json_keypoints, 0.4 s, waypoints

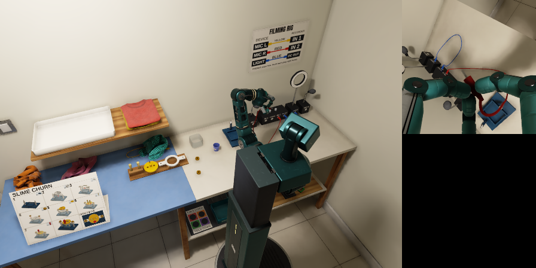R 215 462 1213, 61 0 -79, -79 -2 -61, 8, tips 0 -7 135, 15 9 137, -11 6 136. Base. Camera -544 -623 2196, 23 70 -68, 94 -33 -2
{"arm": {"points": [141.4, 461.8, 1308.4, 225.9, 462.5, 1222.0, 203.6, 462.0, 1204.8], "thumb": [0.0, -6.9, 134.7], "index": [15.3, 8.8, 137.0], "middle": [-10.9, 6.3, 135.8]}, "base": [0.0, 0.0, 0.000]}

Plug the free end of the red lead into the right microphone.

{"arm": {"points": [143.6, 456.0, 1326.4, 226.5, 457.1, 1238.9, 207.3, 456.6, 1224.0], "thumb": [0.0, -6.6, 134.9], "index": [12.0, 6.9, 134.5], "middle": [-9.7, 5.2, 134.6]}}
